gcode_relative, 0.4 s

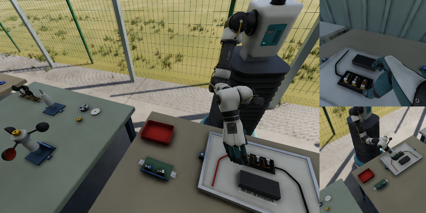R 612 -250 889, 18 47 -86, 94 -34 1, 75, tips 15 2 124, 21 91 126, 4 92 126, -13 92 121, -27 93 108. Base. Camera 937 -531 1442, -73 -9 -68, -5 100 -7

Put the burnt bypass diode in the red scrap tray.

G91 G1 X-2.4 Y-0.2 Z0.0
M100 (middle) 0.0 -0.9 -0.5
